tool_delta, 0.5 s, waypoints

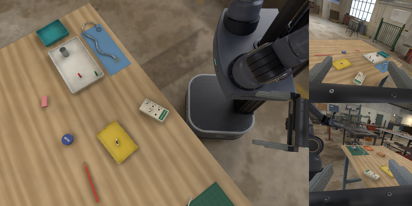R 29 497 675, 17 7 -98, -95 -25 -18, 110. L 240 493 158, -98 7 18, 16 -21 96, 110. Camera 792, -4 92 38, 100 4 0

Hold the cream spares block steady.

R479514549496491506466 L472498533495489506486
